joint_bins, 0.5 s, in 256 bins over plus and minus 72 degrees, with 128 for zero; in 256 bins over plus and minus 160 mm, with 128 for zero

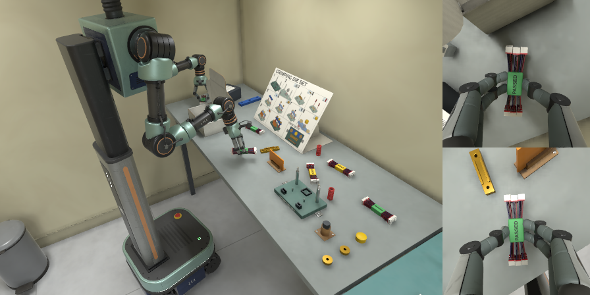R joints -19 3 119 -9 -88 136, 363 -295 59, 21 -21 -96, -71 -71 0, 20, tips 0 -18 145, 12 18 146, -12 18 146. L joints 34 9 56 14 -97 -45, 560 290 57, -11 -13 -99, -77 64 1, 20, tips 0 16 145, 12 -20 146, -12 -20 146. Torso joints 820. Base. Camera -341 -1118 815, 48 67 -56, 78 -63 -9

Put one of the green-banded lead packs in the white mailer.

131 129 141 128 112 126 10 128 128 128 128 127 128 128 127 128 128 129 143 130 113 131 10 128 128 128 128 128 128 128 128 128 128 128 128 128
